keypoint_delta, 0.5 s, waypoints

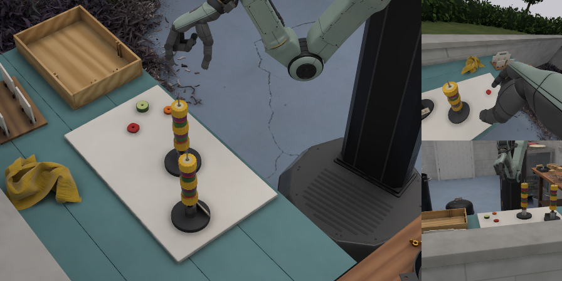R -79 1250 1415, -7 91 -41, -99 0 17, 47, tips 20 10 149, 20 101 150, 8 52 89, -13 48 80. Camera 2275, -1 74 67, 100 1 0

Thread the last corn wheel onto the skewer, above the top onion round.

done
